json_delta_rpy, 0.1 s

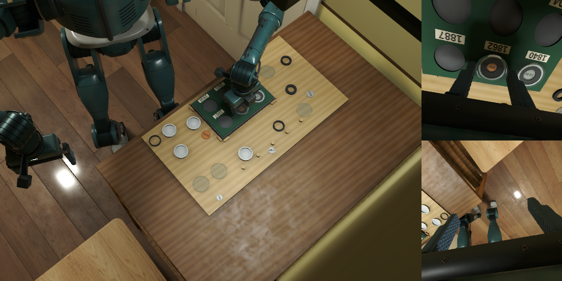R 509 -219 1095, 0 0 -100, 0 -100 0, 110. L 361 346 853, -2 6 -100, -43 90 7, 51. Base. Camera 981 52 2141, -38 12 -92, 27 96 1

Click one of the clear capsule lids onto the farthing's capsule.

{"left": {"position": {"x": -1.0, "y": 0.0, "z": -1.2}, "grip": 0.34}}
